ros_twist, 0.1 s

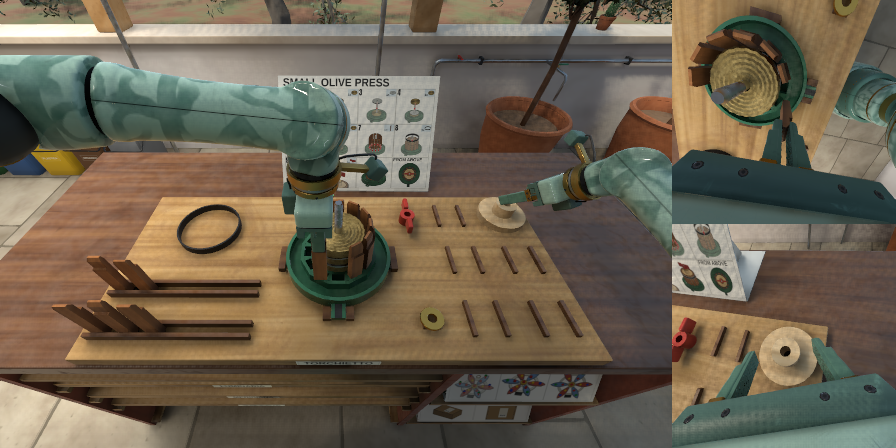R 624 -423 114, 60 24 -77, 38 -92 0, 75. L 431 28 187, -1 1 -100, -100 0 1, 8. Base. Head 0 48. Camera 137 -1 555, 67 0 -74, 0 -100 0

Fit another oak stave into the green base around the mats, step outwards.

right_twist: {linear: {x: 0.000, y: 0.000, z: 0.000}, angular: {x: 0.00, y: 0.00, z: 0.00}}
right_gripper: {position: 0.075}
left_twist: {linear: {x: 0.017, y: -0.089, z: -0.011}, angular: {x: 0.00, y: 0.00, z: 0.00}}
left_gripper: {position: 0.000}
cmd_vel: {linear: {x: 0.000, y: 0.000}, angular: {z: 0.00}}
head: {pan: 0.00, tilt: 0.00}
